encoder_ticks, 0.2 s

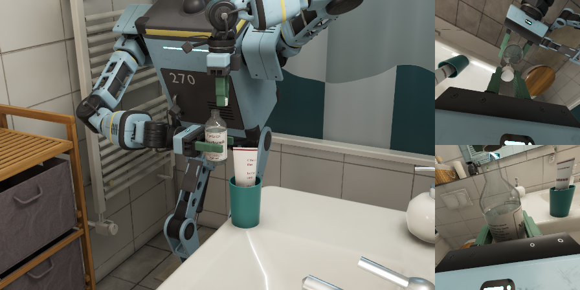R joints 79 4 -79 86 128 -15 105, 418 259 98, -3 100 1, 100 3 0, 54. L joints -10 132 48 117 121 -79 156, 424 261 220, 1 0 -100, -97 -23 -1, 26. Torso joints 416. Camera 1528 844 569, -82 -45 -35, -47 88 -2
2944,2089,1153,3023,3503,1873,3242,54,1938,3548,2592,3374,3425,1148,3819,26,416

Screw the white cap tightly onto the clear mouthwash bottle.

2947,2088,1151,3023,3503,1875,3245,44,1933,3576,2603,3389,3438,1172,3852,0,415
